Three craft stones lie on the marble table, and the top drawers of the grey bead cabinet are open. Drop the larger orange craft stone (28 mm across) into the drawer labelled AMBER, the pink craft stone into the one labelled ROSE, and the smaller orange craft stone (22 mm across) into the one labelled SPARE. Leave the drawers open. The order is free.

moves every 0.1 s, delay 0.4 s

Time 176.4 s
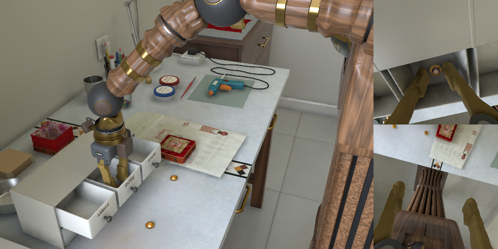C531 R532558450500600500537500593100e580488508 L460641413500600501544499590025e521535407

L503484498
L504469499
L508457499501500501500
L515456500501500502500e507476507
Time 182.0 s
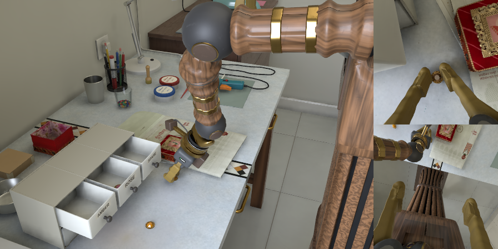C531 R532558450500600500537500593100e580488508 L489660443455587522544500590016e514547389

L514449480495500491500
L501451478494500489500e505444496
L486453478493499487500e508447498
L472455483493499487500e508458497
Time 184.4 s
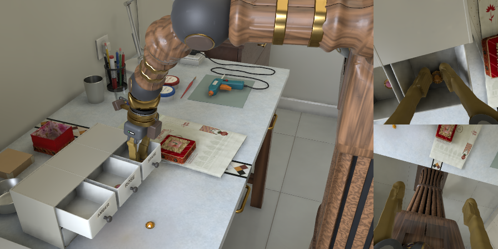C531 R532558450500600500537500593100e580488508 L470641435485599508544500590016e512535381

hold
hold
L503499499500500501509
hold
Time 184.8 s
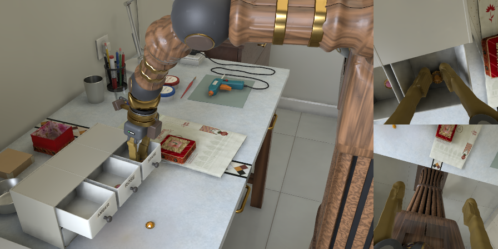C531 R532558450500600500537500593100e580488508 L470641435485599508544500590016e512535381

hold
hold
hold
hold
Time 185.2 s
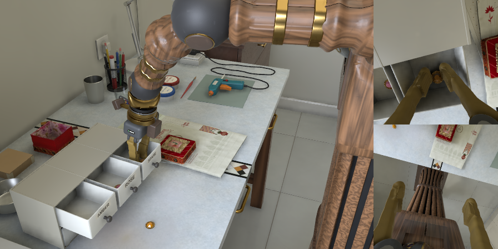C531 R532558450500600500537500593100e580488508 L470641435485599508544500590023e512535381

L504483498
L506468497
L511456493
L518456488e502473489
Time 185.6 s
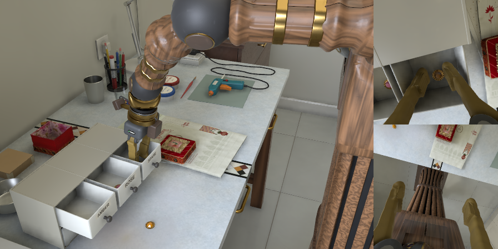C531 R532558450500600500537500593100e580488508 L470641435484598508544500590025e512535381

L525466480
L529479474499500500503
L531498465
L530513458499500500505
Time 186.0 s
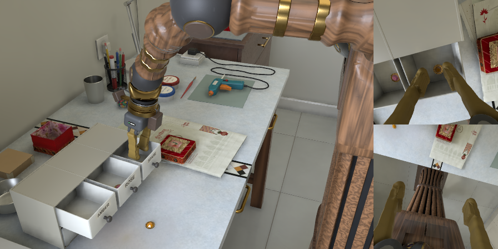C531 R532558450500600500537500593100e580488508 L472631434484598508544500590025e512525376

L526529454
L521539453500500499503
L512547455
L504550458
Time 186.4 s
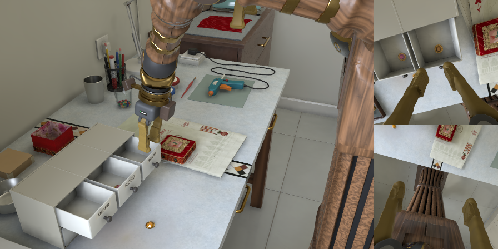C531 R532558450500600500537500593100e580488508 L480625425484598508544500590031e514515369

L495548464
L491544472
L490535481
L491527489499500501500
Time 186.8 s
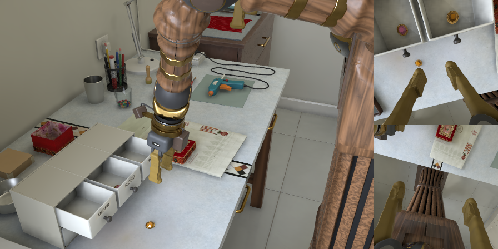C531 R532558450500600500537500593100e580488508 L486638410485599508544499590036e512522363

L495515494
hold
hold
hold
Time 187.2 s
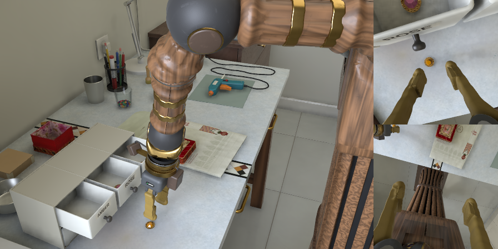C531 R532558450500600500537500593100e580488508 L481653401486599508544499590036e511533362

L500503501500500501497
L496508503500500502492
L495512503
L498513502
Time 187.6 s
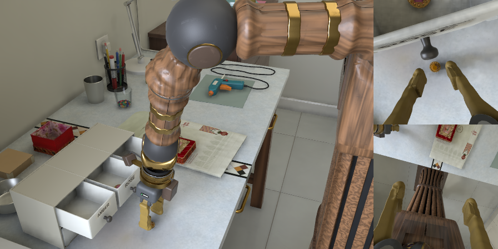C531 R532558450500600500537500593100e580488508 L480656400485599507544500590036e511535362

hold
hold
L504501499
L504501499500500501490
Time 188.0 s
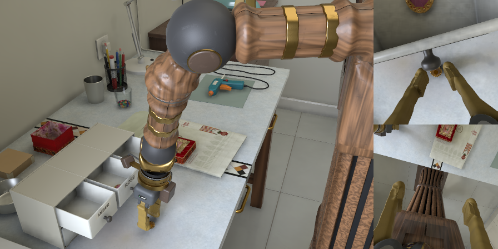C531 R532558450500600500537500593100e580488508 L477659401484599507544500590028e510539364

L504501499500500501490
L504501499500500501490
L504500500500500500496
hold
